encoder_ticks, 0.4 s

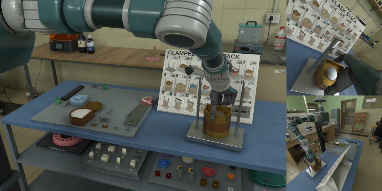R joints 84 99 -118 89 80 -19 16, 387 -594 968, 0 0 -100, 96 -29 0, 88, tips 14 -6 125, 23 95 126, 6 98 125, -10 42 56, -22 42 51. Torso joints 848. Base. Camera -450 -585 1397, 86 29 -41, 31 -95 -2
3000,3175,710,3063,2959,1826,2231,88,14,-6,125,23,95,126,6,98,125,-10,42,56,-22,42,51,848,0,0,2048

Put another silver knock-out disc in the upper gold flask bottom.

3000,3174,711,3060,2967,1822,2223,96,14,-12,123,23,101,126,6,106,125,-10,42,59,-22,41,54,848,0,0,2048
